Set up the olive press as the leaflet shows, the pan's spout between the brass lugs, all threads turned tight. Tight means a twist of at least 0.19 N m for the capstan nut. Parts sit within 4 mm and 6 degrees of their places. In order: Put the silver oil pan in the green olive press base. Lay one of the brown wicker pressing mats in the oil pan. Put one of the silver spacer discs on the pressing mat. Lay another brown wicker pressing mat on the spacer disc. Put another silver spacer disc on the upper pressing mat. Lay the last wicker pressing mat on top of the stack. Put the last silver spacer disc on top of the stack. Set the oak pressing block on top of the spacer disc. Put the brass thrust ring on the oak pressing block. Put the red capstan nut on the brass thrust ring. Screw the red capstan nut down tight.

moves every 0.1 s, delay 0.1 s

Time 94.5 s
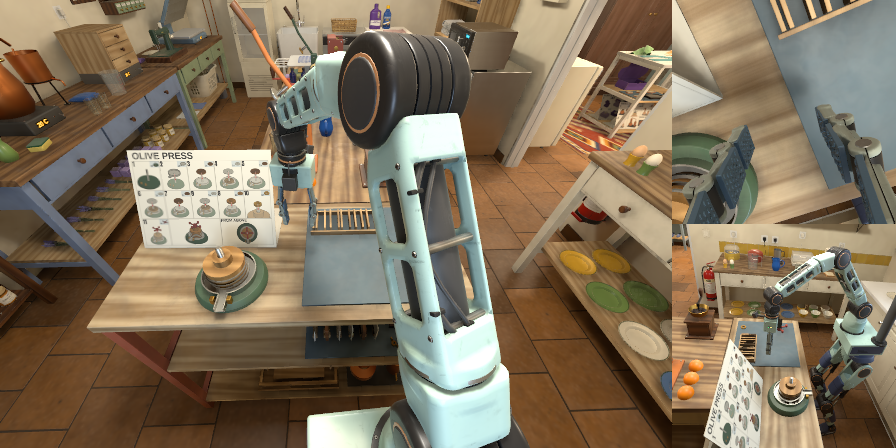C545 R480627385500600500599500489060e514523312

R548508526
R549508526
R550507525
R549508526
R549508526
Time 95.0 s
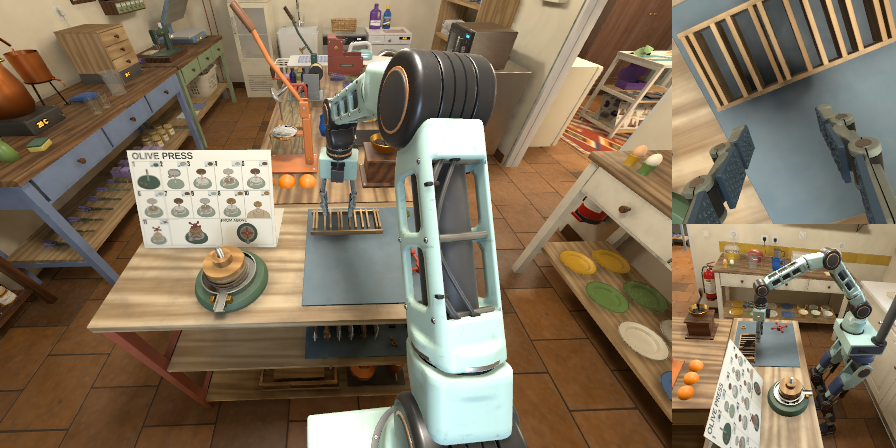C545 R507631398500600499599500489060e525528319

R549508526
R549508526
R549508526
R549508525
R549508526
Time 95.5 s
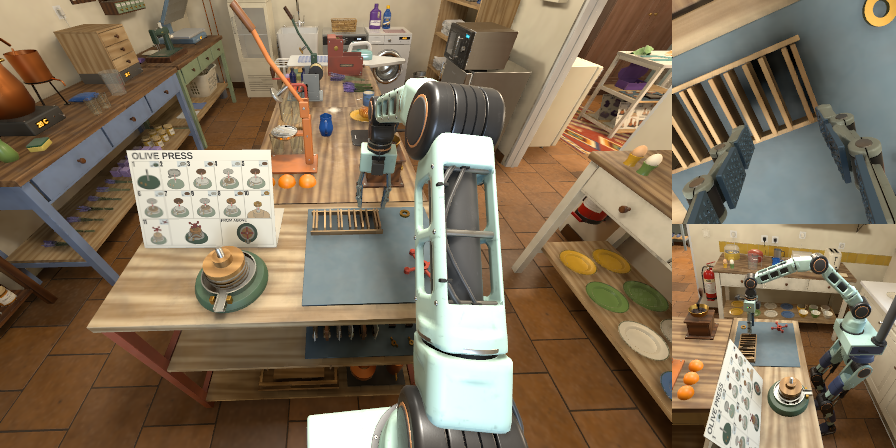C545 R534636412500600499599500489060e536538328

R549509526
R548509525
R545507523
R538506520
R529505516
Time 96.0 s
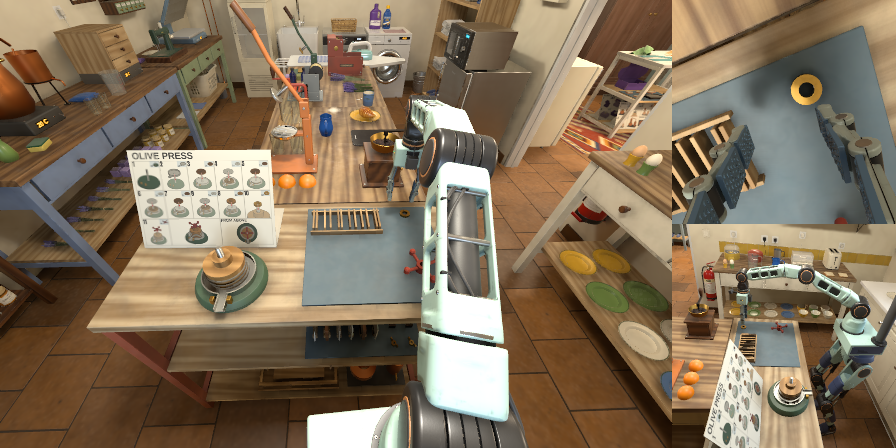C545 R559640425499600499599501489060e547557338

R517503510501499499500
R507501504
R501500501
hold
hold
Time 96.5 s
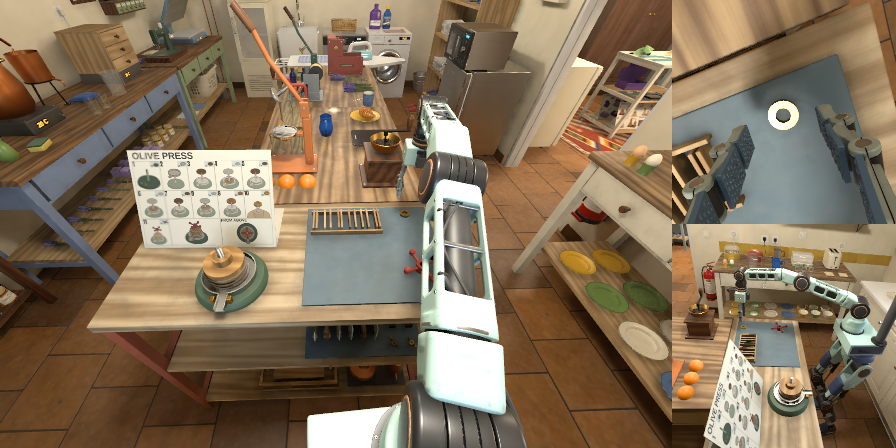C545 R566641428500600500600500490060e550569342

R498511497500500500497
R497523494
R497528495
R498527497
R498526498
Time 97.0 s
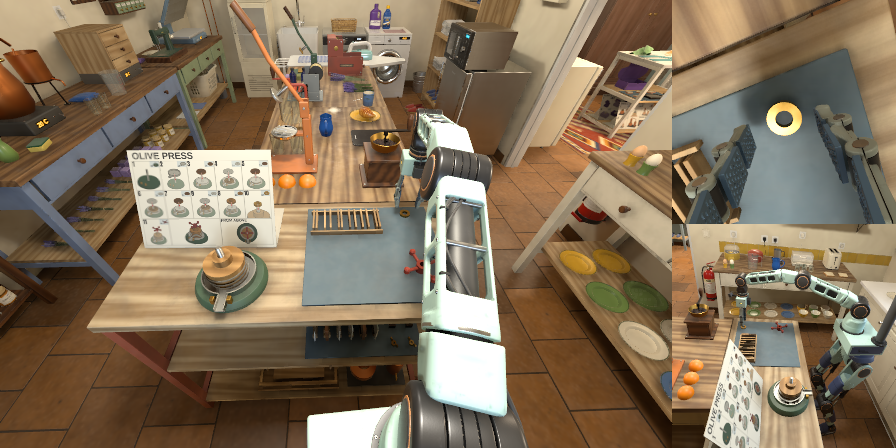C545 R565650426500600499600500490057e550567341

R499521499
R500511500501500500500
hold
hold
hold
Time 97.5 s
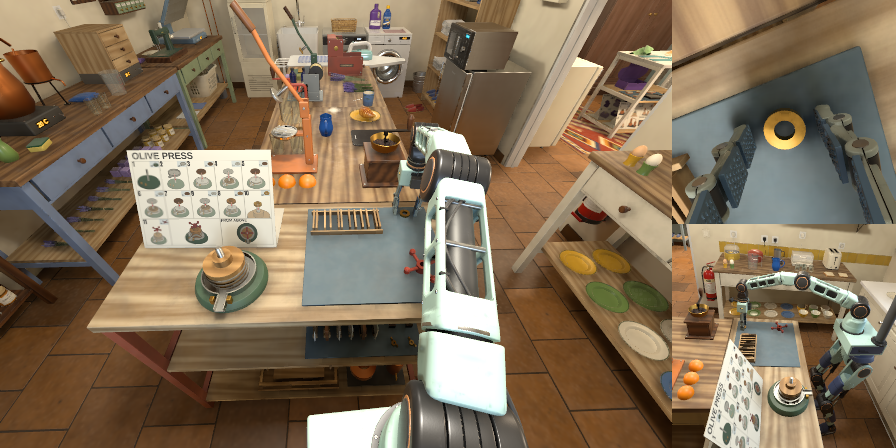C545 R564657426500600500600500490057e550568341

R500500500500500500469
hold
hold
hold
hold
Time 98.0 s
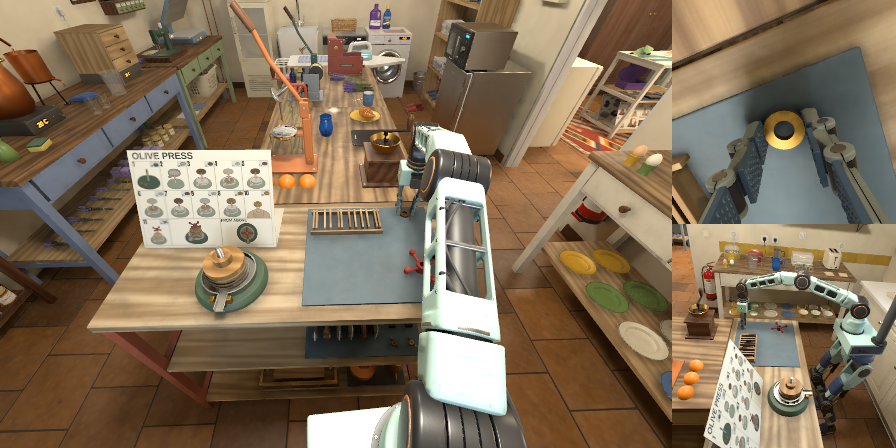C545 R564657426500600500600500490034e550568341

hold
R500498500
R500488500
R498476500
R491465496500499500500
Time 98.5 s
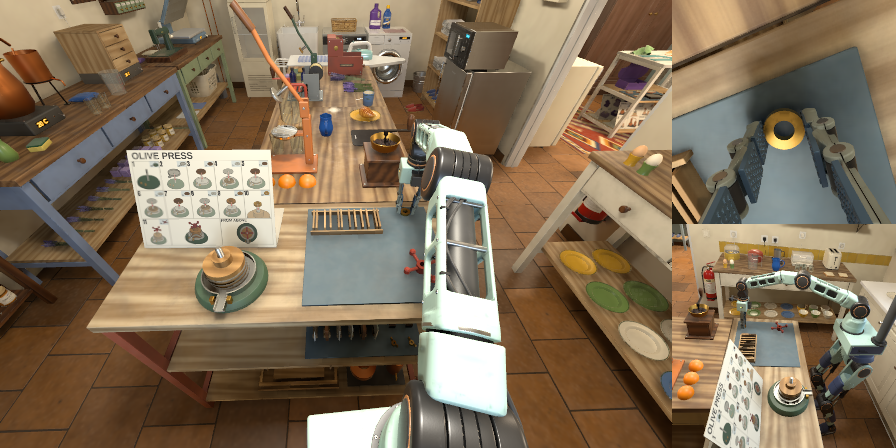C545 R564654426500600500600500490034e550567341

R481462490500498500500
R468470483500496500500
R458483478499495500500
R452489476499494500500
R452489475499494500500e485470483
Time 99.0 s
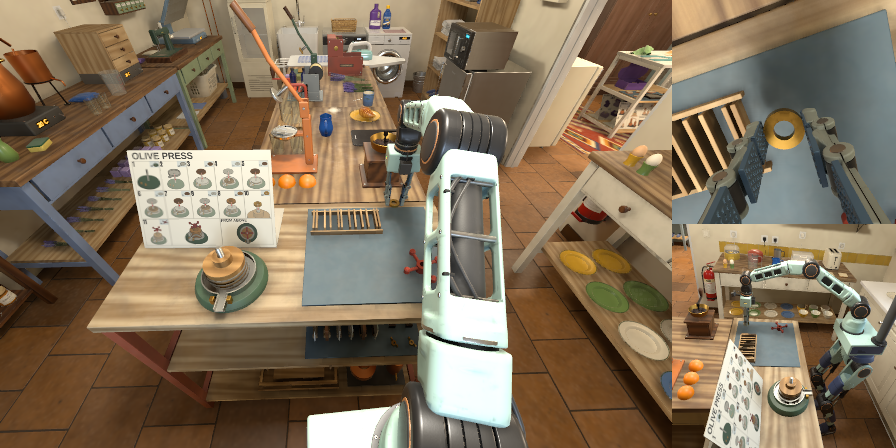C545 R549640418500600501600500497034e544548334

R453489475499494500500
R453490475499494501500
R451490475499494501500
R452490475499495500500
R454490475499495500500
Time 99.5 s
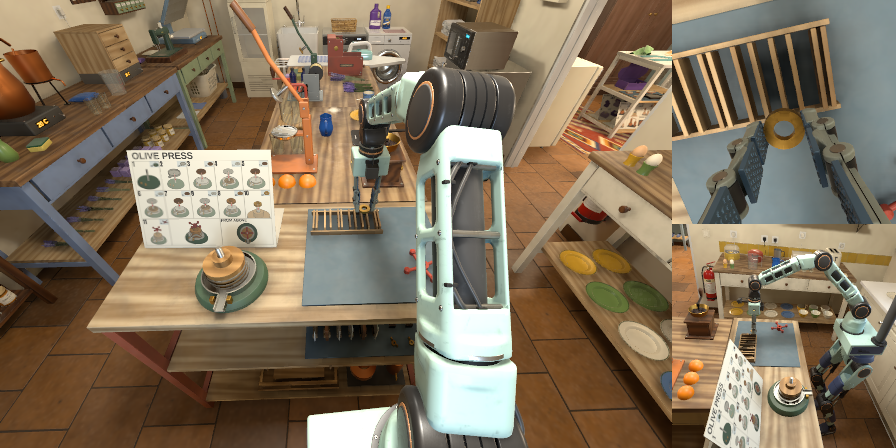C545 R522634405500600500600500508034e535534325

R454491475499494500500
R453491475500494501500
R452490476500494501500
R452490475499494500500
R453490475499494500500
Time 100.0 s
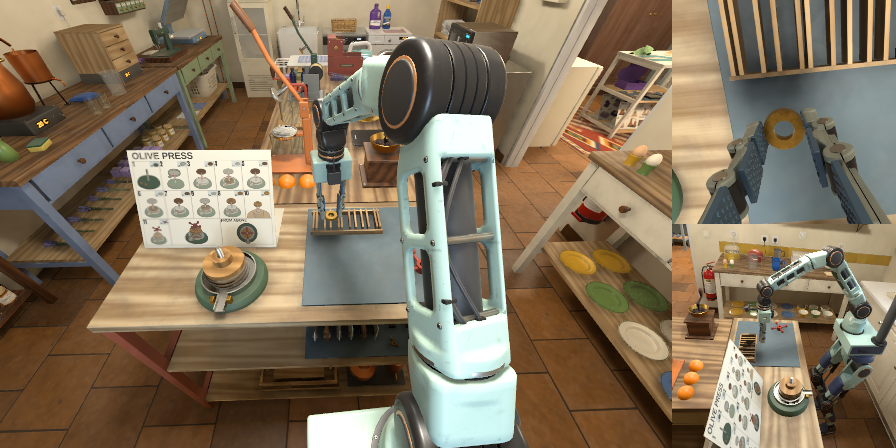C545 R497629392500600500598500519034e525525317

R452490475500494500500
R453490475500494500500
R453490475499494500500
R452491475499494501500
R452491475500495501500
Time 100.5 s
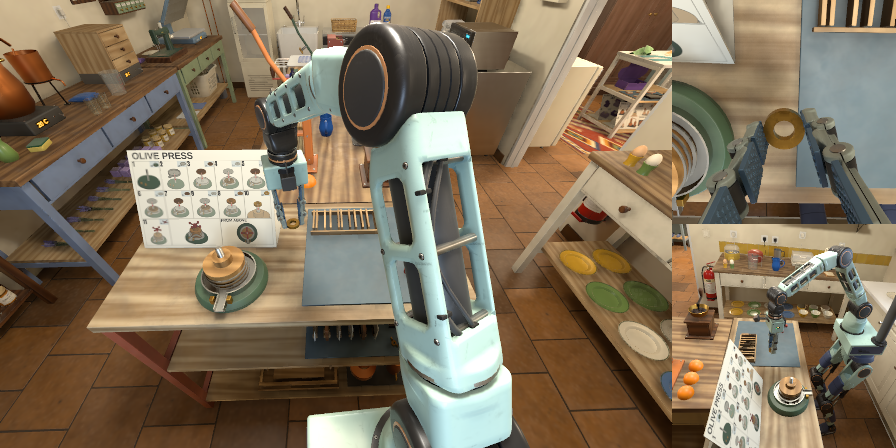C545 R470624379501600500595500530034e515522311

R454490475500495500500
R456491477500494500500
R460493479499495501500
R468494483499496501500
R478495488
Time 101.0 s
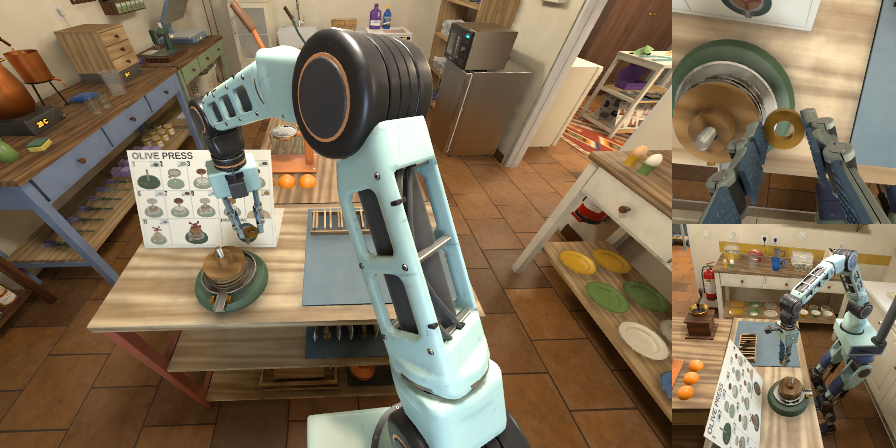C545 R447619367500600500592500539034e505523307

R489497494500499500500
R496499498
hold
hold
R489501496
R476502491
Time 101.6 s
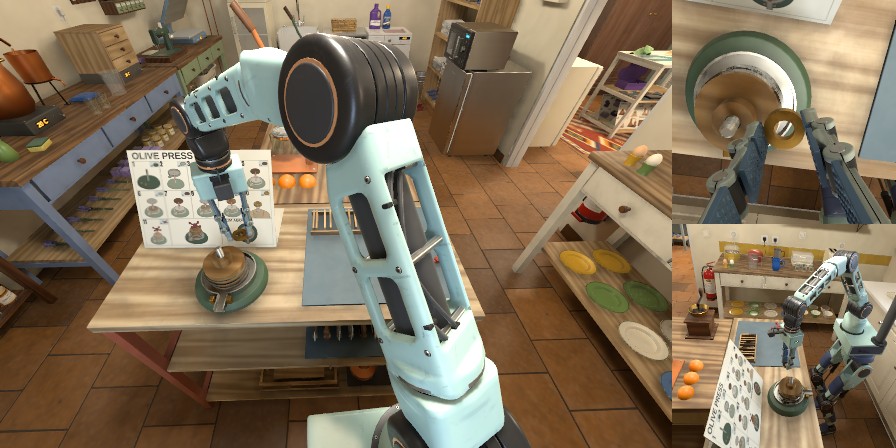C545 R442618365500600500592500540034e503523307

R470503488
R471504488
R481508492
R491513496
R498514499
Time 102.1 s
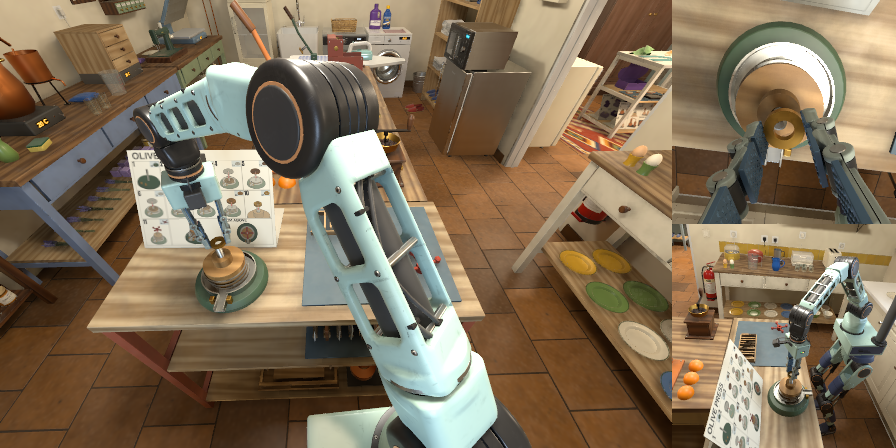C545 R429621360501600500592499540034e495527308

R500514499
R500516500
R500516500
R500510500
hold
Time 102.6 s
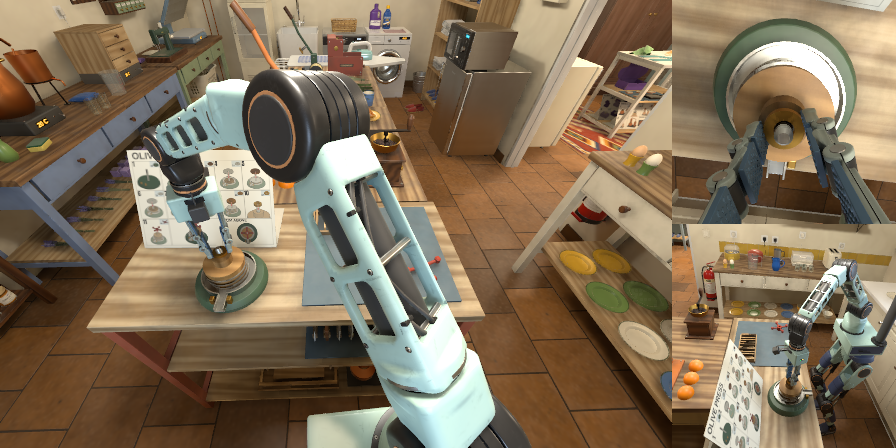C545 R428629359500600500592500540034e493530309

hold
hold
R500500500500500500524
hold
hold
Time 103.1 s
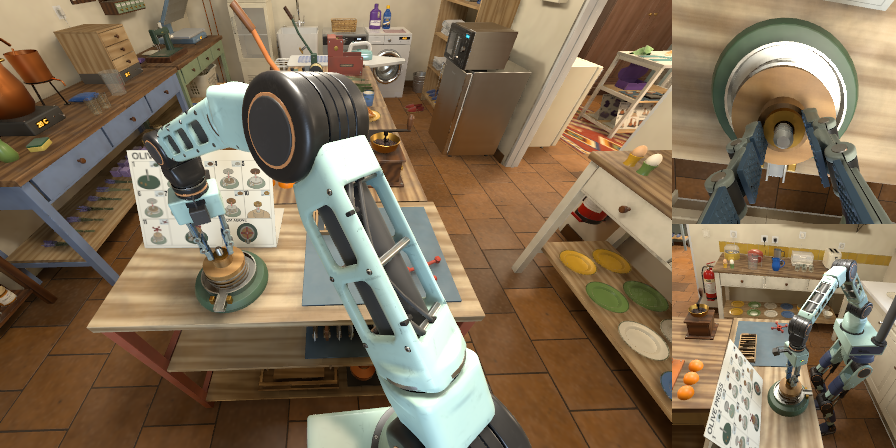C545 R428630359500600500592500540040e493530309

hold
hold
hold
R500493500
R500482500e506496499
R509477501500498500500
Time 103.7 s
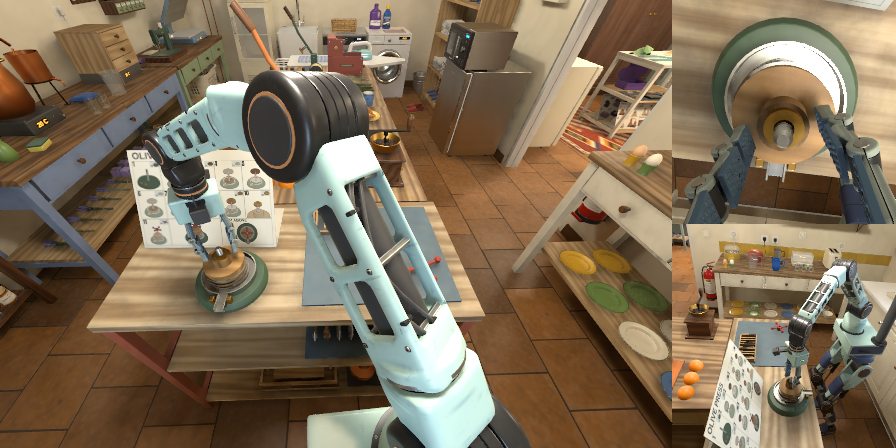C545 R428629359500600500592500540058e493529309

R525479503500496500500
R539487503500494500500
R547497503500493500500
R551505504500492500500
R552508504500492500500
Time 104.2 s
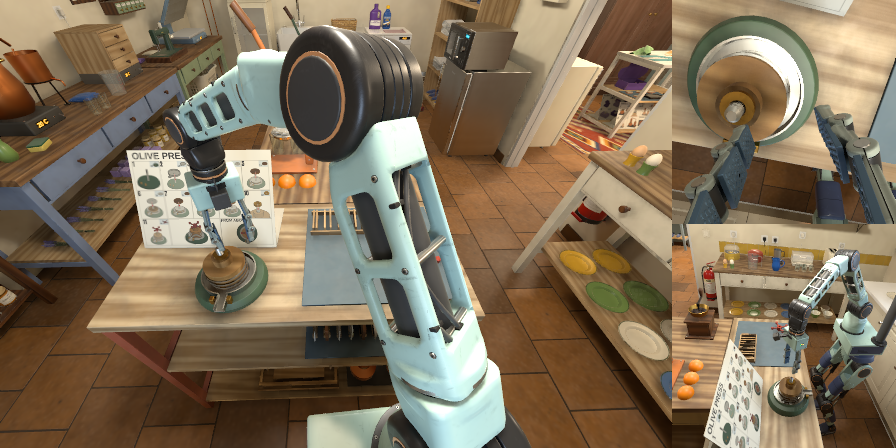C545 R443621360500600500588500548058e505521305

R552507504500492499500
R553507504500492499500
R553507504500492499500
R553507504500492499500
R552507504500492499500
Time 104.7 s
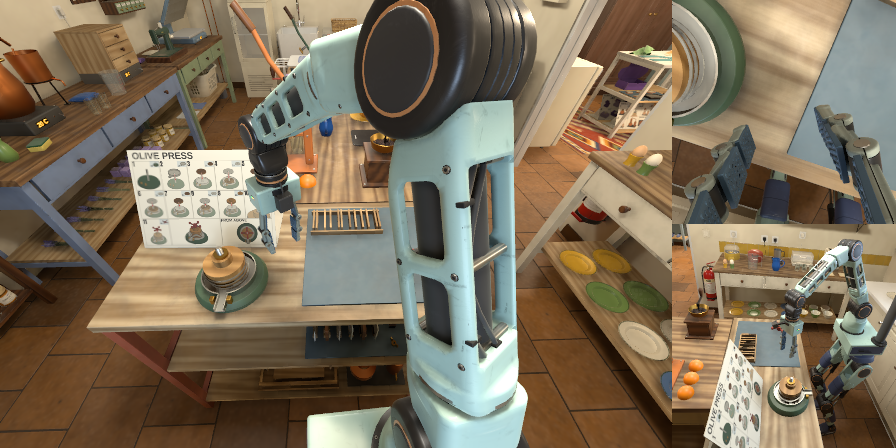C545 R472625362500600500579500561058e519514299

R553508504500492500500
R553508504500492500500
R552507504500493499500
R552507504500493499500
R552507504500492499500
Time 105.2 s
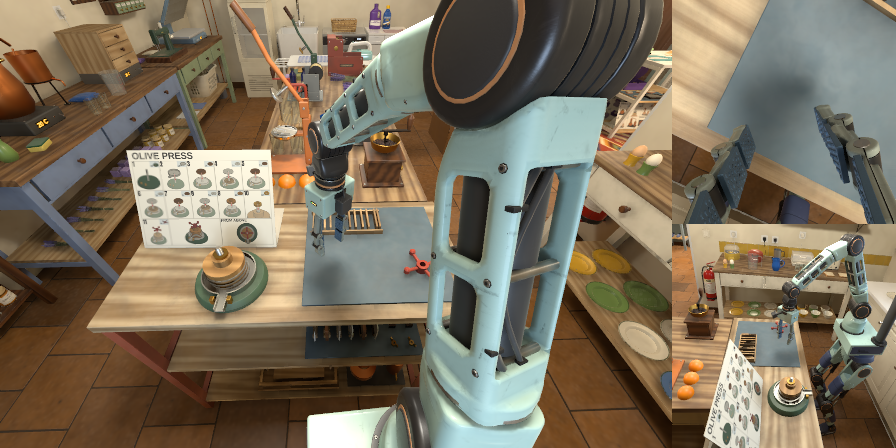C545 R501629363499600500569500572058e530511295

R552507504500492499500
R553507504500492499500
R553507504500492499500
R553507504500492499500
R552507504500492499500
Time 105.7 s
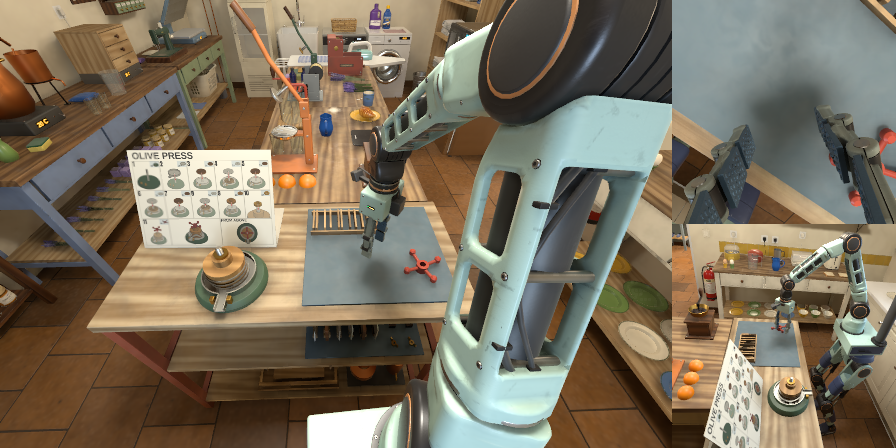C545 R530633365500600500557500582058e539511295

R553508504501492499500
R551508504501492500500
R547507503500493500500
R539505503500494499500
R530504503500496499500
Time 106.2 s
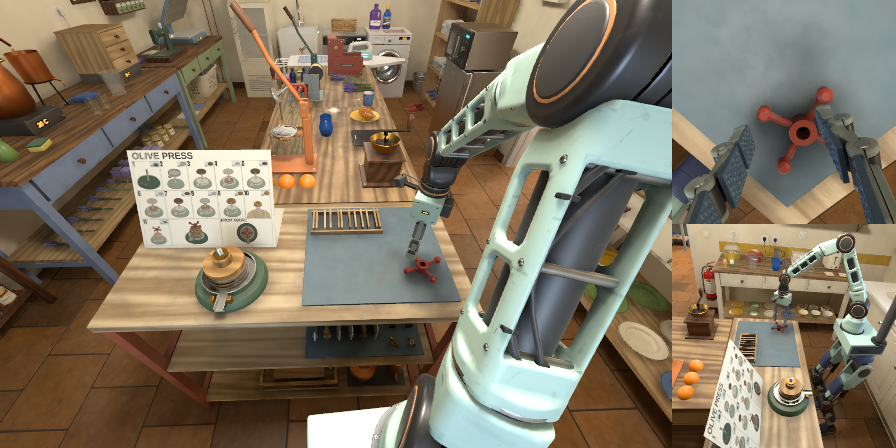C545 R557637366499600500545501590058e550514297

R518502501501498499500
R508501500501499499500
hold
hold
R497512498
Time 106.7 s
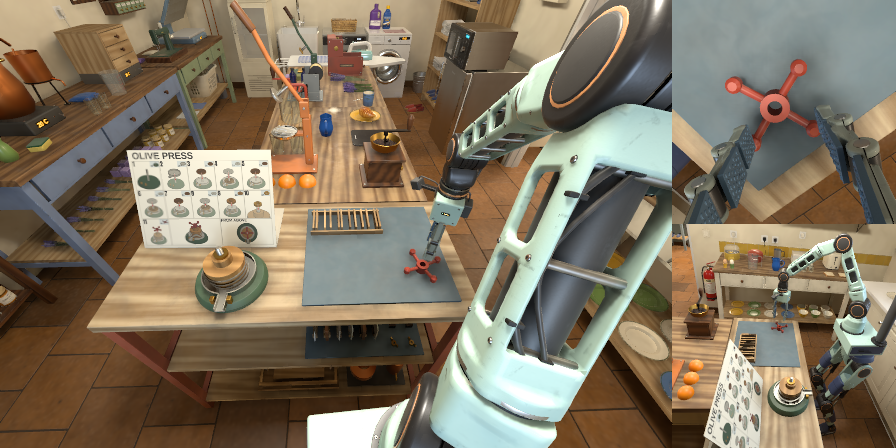C545 R566638366500600500541500591058e553516297

R495525495499500500500
R495531495
R497530496
R498527497
R499522499
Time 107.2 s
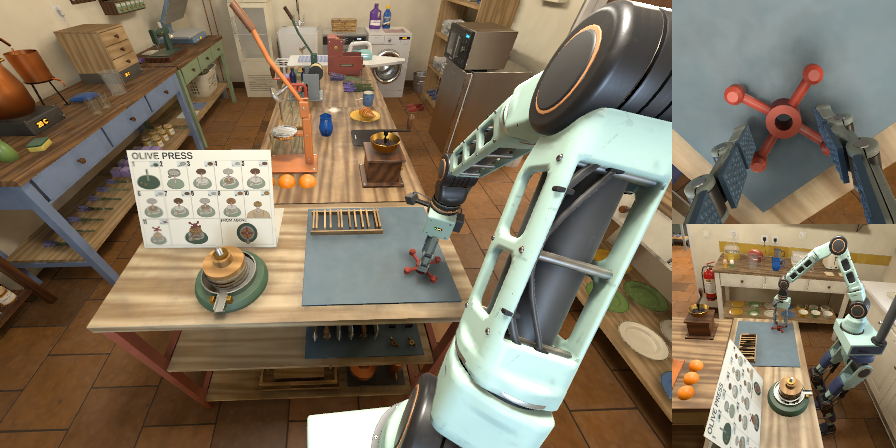C545 R564650364500600499541501591058e555519303

R500512500
R500503500
hold
hold
R500500500500500500468
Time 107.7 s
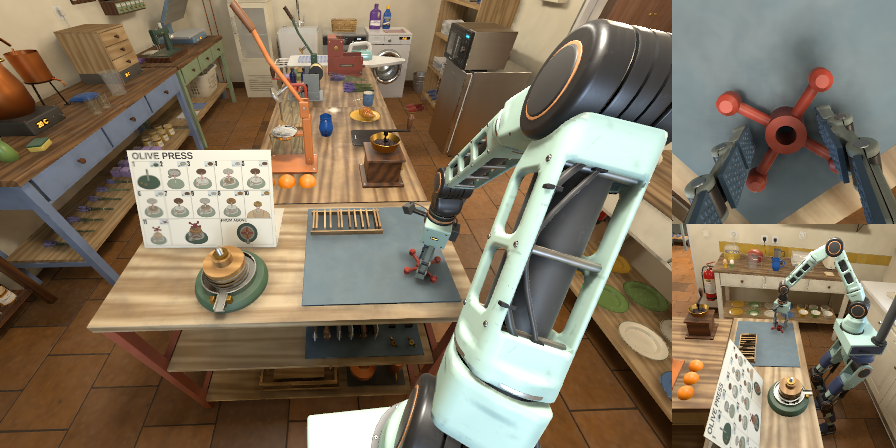C545 R564656364500600500541500591058e556522306

hold
hold
hold
hold
hold
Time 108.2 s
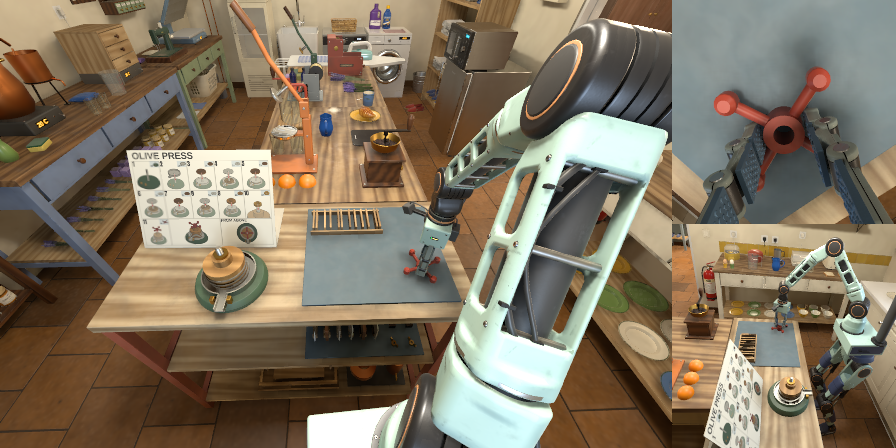C545 R564656364500600500541500591037e556522306

R500498500
R500488500
R499476500
R491465500500501500500
R481461501500503500500
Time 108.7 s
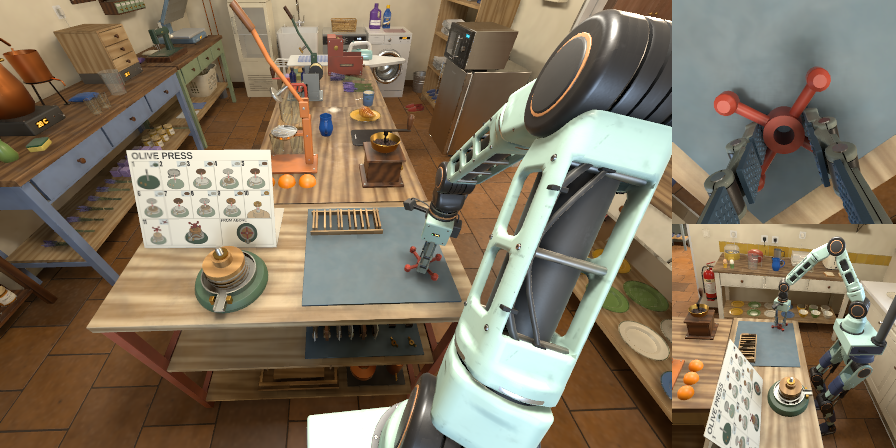C545 R564651364500600500541500591036e555520303

R466469502500504500500
R454480502500505500500
R449487501499505500500
R448489501500505500500
R449489502500506500500
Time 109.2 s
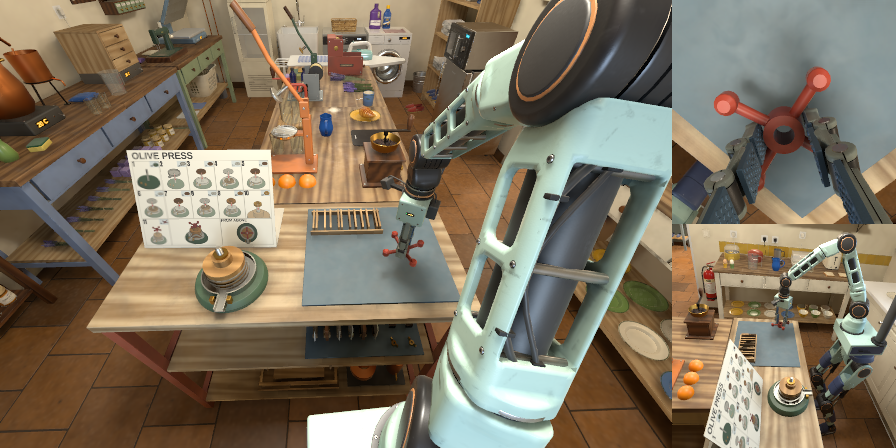C545 R545637365501600500548500588036e544513296

R448489501500506501500
R448488502500506501500
R449489501500505501500
R447489501500505501500
R447489501500506501500
